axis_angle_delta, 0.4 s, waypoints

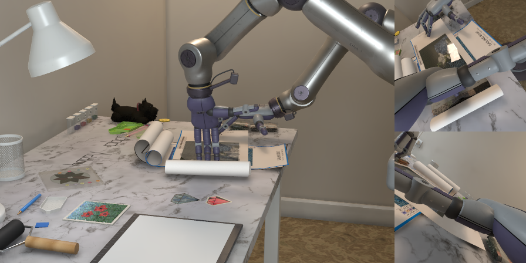R 641 168 725, 33 29 -90, 69 58 43, 98, tips 134 1 35, 29 116 137, 5 116 137, -21 151 116. L 453 462 794, -42 34 -84, -55 65 53, 82, tips 134 0 35, 28 -115 137, 5 -83 138, -18 -116 134. Camera -645 1591 1284, 69 -68 -26, -70 -71 0

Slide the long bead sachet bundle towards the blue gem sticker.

right position: -0.2 -0.1 -0.6; rotation: -0.54 0.84 -0.04 1.4; gripper: 8.3; thumb: 0.0 0.0 0.0; index: 0.0 -0.1 0.0; middle: 0.0 -0.9 0.2; ring: 0.0 0.0 0.0
left position: 0.0 0.0 -0.1; rotation: 0.45 0.88 0.15 0.2; gripper: 8.2; thumb: 0.0 0.0 0.0; index: 0.0 0.0 0.0; middle: 0.0 0.0 0.0; ring: 0.1 0.1 0.0
